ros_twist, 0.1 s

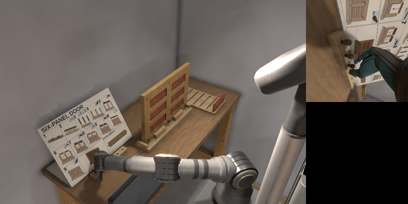R 637 99 40, 0 -64 -77, 100 0 0, 11, tips 13 22 105, 13 56 105, 5 36 62. Base. Camera -68 687 979, 48 -67 -56, -81 -58 0

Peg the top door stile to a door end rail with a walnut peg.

twist: {linear: {x: 0.000, y: 0.000, z: 0.000}, angular: {x: 0.00, y: 0.00, z: 0.00}}
gripper: {position: 0.011}
thumb: {thumb_x: -0.001, thumb_y: 0.016, thumb_z: 0.000}
index: {index_x: 0.000, index_y: -0.012, index_z: 0.000}
middle: {middle_x: 0.000, middle_y: 0.000, middle_z: 0.000}
cmd_vel: {linear: {x: 0.000, y: 0.000}, angular: {z: 0.00}}
